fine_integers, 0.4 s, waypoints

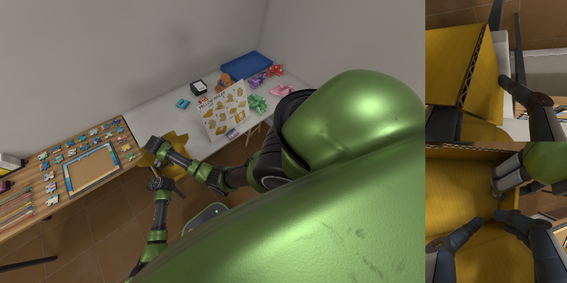R 513 17 104, 1 43 -91, -7 90 42, 21, tips 0 -27 145, 12 4 142, -12 17 145. L 491 76 25, 49 -17 -85, 25 97 -4, 4, tips 0 10 144, 12 -14 146, -12 -9 144. Base. Camera 90 -39 924, 40 -30 -86, -59 -80 0
51268,1711,10381,-1027,30436,6792,2111,0,-2749,14537,1152,448,14154,-1152,1695,14475,49140,7608,2516,3178,25823,-1473,435,0,979,14419,1151,-1406,14646,-1151,-925,14365,0,0,0

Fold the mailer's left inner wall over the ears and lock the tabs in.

50289,-6698,15246,-1069,30425,6708,3613,0,-2785,14539,1152,2636,14638,-1151,2537,14673,51174,7637,2526,3122,25783,-1459,0,0,-512,13728,1152,-669,14412,-1152,1189,13051,-12,4,0
